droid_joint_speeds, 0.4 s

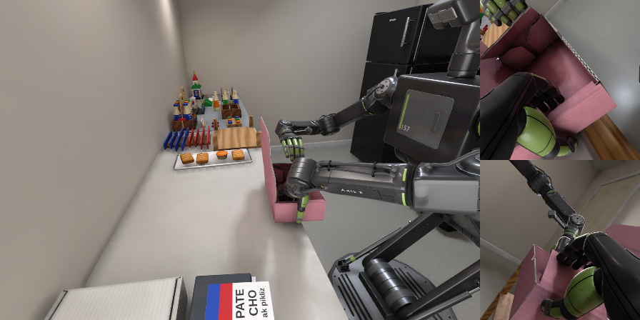R joints 29 46 -30 99 129 -60 -72, 430 -109 928, 6 72 -70, 6 69 72, 61, tips 15 9 125, 21 85 125, 4 85 125, -12 86 121, -28 88 109. L joints 88 34 -103 82 126 -55 -65, 490 79 857, 0 -2 -100, 13 99 -2, 52, tips 15 -13 124, 21 -81 125, 4 -79 125, -13 -81 121, -28 -83 109. Torso joints 374. Base. Camera 687 617 1312, -6 -90 -44, -99 9 -5

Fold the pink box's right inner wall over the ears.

[0.01, -0.01, -0.01, 0.00, -0.01, 0.00, 0.01, 0.35, 0.000, 0.000, 0.000, 0.000, 0.000, 0.000, 0.000, 0.000, 0.000, 0.000, 0.000, 0.000, 0.000, 0.000, 0.000, 0.00, 0.00, 0.00, 0.01, 0.00, 0.00, 0.01, 0.47, 0.000, 0.000, 0.000, 0.000, 0.000, 0.000, -0.002, -0.005, 0.002, 0.000, 0.000, 0.000, 0.000, 0.000, 0.000, 0.000, 0.000, 0.000, 0.000]
